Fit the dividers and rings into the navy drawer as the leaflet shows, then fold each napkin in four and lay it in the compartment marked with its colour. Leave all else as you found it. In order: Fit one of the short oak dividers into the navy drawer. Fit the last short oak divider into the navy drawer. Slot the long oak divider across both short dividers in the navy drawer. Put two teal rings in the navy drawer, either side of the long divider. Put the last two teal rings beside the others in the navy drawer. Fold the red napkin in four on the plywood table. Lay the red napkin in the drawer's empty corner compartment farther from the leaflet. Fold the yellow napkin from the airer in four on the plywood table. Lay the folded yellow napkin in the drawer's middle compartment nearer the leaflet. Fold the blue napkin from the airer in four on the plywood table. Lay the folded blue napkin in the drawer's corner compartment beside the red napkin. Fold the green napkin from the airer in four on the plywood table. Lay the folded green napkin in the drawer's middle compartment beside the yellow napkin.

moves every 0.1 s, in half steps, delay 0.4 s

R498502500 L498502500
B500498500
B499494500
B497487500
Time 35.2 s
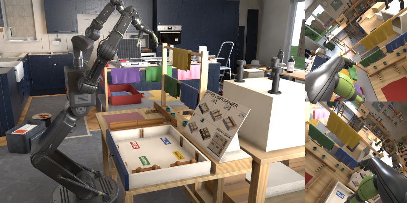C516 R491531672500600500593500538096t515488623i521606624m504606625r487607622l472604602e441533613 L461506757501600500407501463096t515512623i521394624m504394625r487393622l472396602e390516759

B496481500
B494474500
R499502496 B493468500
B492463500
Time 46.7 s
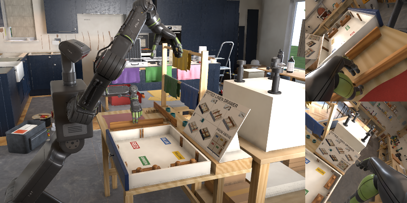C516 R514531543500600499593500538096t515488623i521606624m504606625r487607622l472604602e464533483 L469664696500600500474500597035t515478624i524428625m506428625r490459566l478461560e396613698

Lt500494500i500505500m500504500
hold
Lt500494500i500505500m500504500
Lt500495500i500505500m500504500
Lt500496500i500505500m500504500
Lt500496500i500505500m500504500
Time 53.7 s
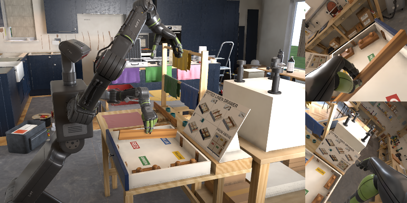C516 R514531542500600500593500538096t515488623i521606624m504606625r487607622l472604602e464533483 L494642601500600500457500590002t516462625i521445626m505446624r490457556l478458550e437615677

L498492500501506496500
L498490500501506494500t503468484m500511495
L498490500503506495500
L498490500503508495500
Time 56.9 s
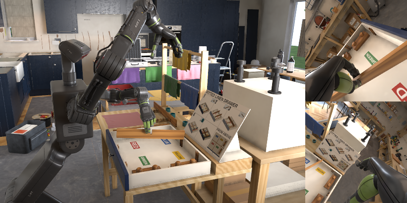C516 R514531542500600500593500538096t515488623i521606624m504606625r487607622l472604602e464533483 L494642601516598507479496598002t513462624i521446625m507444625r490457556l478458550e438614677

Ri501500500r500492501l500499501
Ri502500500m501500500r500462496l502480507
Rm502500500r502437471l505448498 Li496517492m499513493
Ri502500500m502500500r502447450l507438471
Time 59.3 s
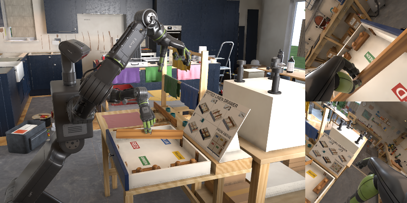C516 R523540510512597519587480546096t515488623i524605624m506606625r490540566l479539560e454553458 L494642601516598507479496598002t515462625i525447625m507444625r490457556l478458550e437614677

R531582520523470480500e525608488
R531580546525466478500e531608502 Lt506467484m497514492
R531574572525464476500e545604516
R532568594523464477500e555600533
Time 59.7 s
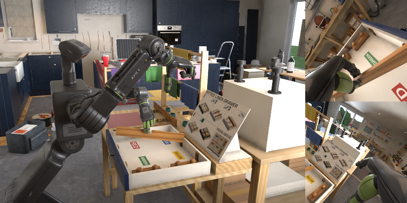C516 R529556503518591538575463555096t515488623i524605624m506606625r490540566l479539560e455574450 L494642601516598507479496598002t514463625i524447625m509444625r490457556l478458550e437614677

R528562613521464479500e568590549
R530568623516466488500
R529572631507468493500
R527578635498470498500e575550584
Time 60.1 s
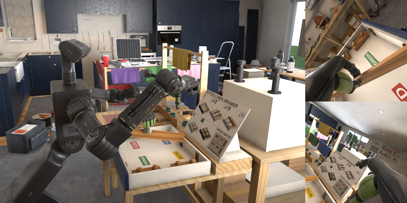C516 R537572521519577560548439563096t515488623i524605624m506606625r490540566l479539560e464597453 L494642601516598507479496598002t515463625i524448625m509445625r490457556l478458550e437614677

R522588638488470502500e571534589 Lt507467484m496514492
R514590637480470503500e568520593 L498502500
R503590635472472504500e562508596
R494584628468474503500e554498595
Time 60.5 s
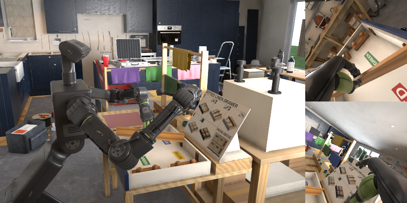C516 R542586546508574567531435569096t515488623i524605624m506606625r490540566l479539560e480611469 L494642601516598507479496598002t515463625i524448625m509445625r490457556l478458550e438614677

R485578621465474499500e548488594
R479568608465474495500e541480589
R475556594465476493500e532476584
R475548580464478491500e525472579 Lt508467484m495515492
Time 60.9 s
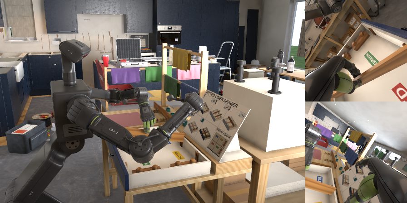C516 R543605574493585552515449585096t515488623i524605624m506606625r490540566l479539560e493614490 L494642601516598507479496598002t515463625i524447625m510445625r490457556l478458550e438614677

R475540568468482488500e520472570
R478532556472484486500e515474561 Li495518491m498514493
R482524545474486488500e510474553 Lm504507496
R487518534478488489500e506476546
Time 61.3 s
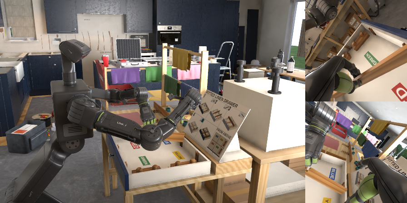C516 R538618594490596526496473596096t515488623i524605624m506606625r490540566l479539560e501609509 L494642601516598507479496598002t515463625i524447625m507444625r490457556l478458550e438614677

R487514524482492490500e505480534 Lt505467484i496520489m501509495
R490508516489494493500
R493504509493496497500
hold
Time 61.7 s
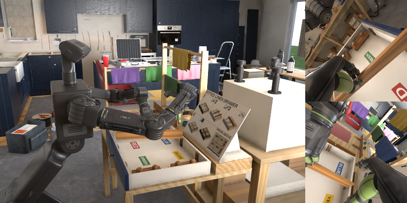C516 R535624604497600506484494598096t515488623i524605624m506606625r490540566l479539560e503603521 L494642601516598507479496598002t517463625i523446626m506446624r490457556l478458550e438614677

Lt503467485m499510495
hold
hold
R498502500
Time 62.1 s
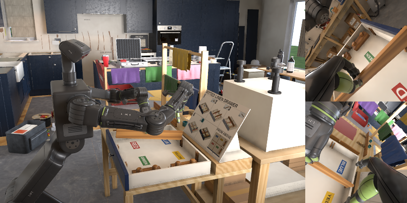C516 R534625606500600500480500598096t515488623i524605624m506606625r490540566l479539560e503601524 L494642601516598507479496598002t517463625i523446625m506446624r490457556l478458550e438614677

hold
hold
R496502501
hold
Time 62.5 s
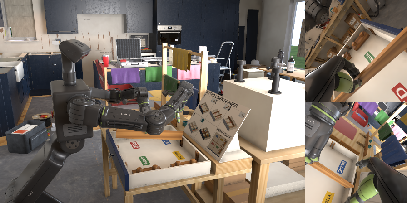C516 R534625606500600500481500598096t515488623i524605624m506606625r490540566l479539560e503602524 L494642601516598507479496598002t517463625i523446625m506446624r490457556l478458550e438614677

hold
R496512503t500503501i500496501m500496500
R495522507498498502500t500512501i500485501m500488500 Lt502468484
R493530509497498507500m500488500
R491532509497498507500t500512500i500489500m500488500
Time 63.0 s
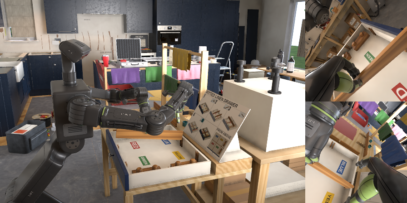C516 R533625606500600500481500598096t515488623i524605624m506606625r490540566l479539560e503602524 L494642601516598507479496598002t517463625i523446625m506446624r490457556l478458550e438614677

R491536509499498506500t500511500i500489500m500488500
R492534511499498504500t500513500i500489500m500488500
R493534509499498504500t500513500i500489500m500488500
R495534507499498504500t500511500i500495500m500489500
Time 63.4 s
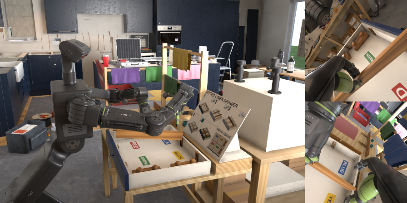C516 R532630608496600498479501598076t515500624i524590625m506593625r490540566l479539560e503604527 L494642601516598507479496598002t516463625i523446625m506445624r490457556l478458550e438614677

R495536505t500503500i500495500m500495500
R496536503t500502500m500497500
R498538500
R498534500500500500500t500509499i499495499m500494499r500500498l500500498
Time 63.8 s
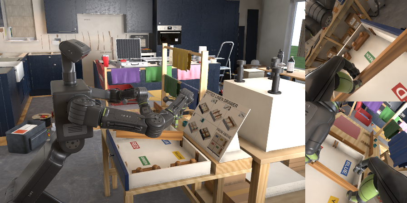C516 R531638610492600497478501598047t515516624i524577626m506578625r490540566l479539560e502607529 L494642601516598507479496598002t516463625i523446625m506445624r490457556l478458550e438614677

R498528498t500503500i500498500m500498500r501500500l500500499
R498518498i500501500m500501500r500500501l500499500
R500514498t500497500r500500501l500500501
R498512500
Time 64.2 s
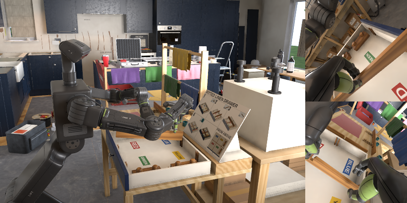C516 R531645611492600497478501597040t515519624i524574625m506574625r490540566l479539559e501611529 L494642601516598507479496598002t516463625i523446625m506445624r490457556l478458550e438614677

R498508500t500499500
hold
Lt501468484i496519490m499510495
hold
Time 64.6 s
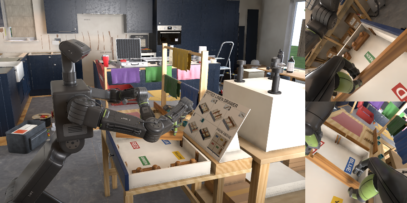C516 R531648610492600497478501597040t515519624i524574625m506575625r490540566l478539560e500613529 L494642601516598507479496598002t516463625i523446625m506445624r490457556l478458550e438614677

hold
Li495517492
hold
R498498498
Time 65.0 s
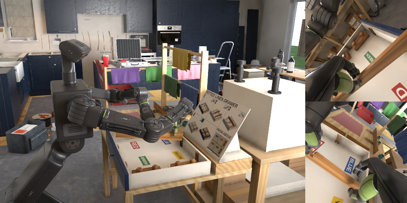C516 R531649610492600497478501597041t515519624i524574625m506575625r490540566l478539560e500613529 L494642601516598507479496598002t515463625i524447625m506445625r490457556l478458550e438614677

Lt502467485i492513494
hold
Lt503467485i492515493
Lt504469485i494518491m499512494
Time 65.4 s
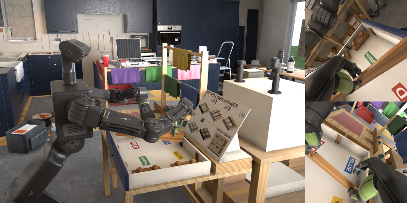C516 R531649610492600497478501597041t515518624i524574625m506575625r490540566l478539560e500613529 L494642601516598507479496598002t515463625i529448624m507445625r490457556l478458550e437614677

Rt500505500i500495500m500495500
Li496521490
Rt500505500i500495500m500495500
Rt500504500i500495500m500495500
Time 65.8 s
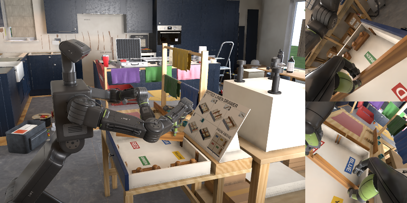C516 R531648610492600497478501597041t515519624i524574625m506575625r490540566l478539560e501613529 L494642601516598507479496598002t513462624i523446625m507444625r490457556l478458550e438614677

Rt500499500i500495500m500495500 Lt506469485i495519490
Ri500495500m500495500
Ri500495500m500495500
Ri500495500m500495500
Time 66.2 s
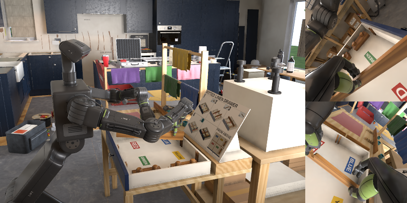C516 R531648610492600497478501597029t515524625i524567625m506568625r490540566l478539560e500613529 L494642601516598507479496598002t514462625i524447625m507444625r490457556l478458550e438614677

Ri500494500m500495500
Ri500494500m500495500
Ri500494500m500495500
Ri500494500m500495500
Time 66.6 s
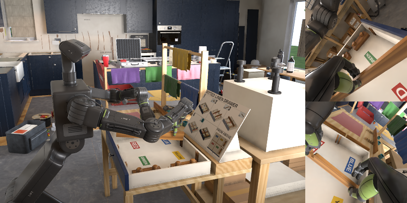C516 R531648610492600497478501597026t515521625i524562626m506562625r490540566l478539560e500613529 L494642601516598507479496598002t514462625i524446625m507444625r490457556l478458550e438614677

Ri500494500m500495500 Lt507468485
Rm500495500
Rt500507499i499497499m500499499
Rt501520496i498492496m500494496r500500498l501500498
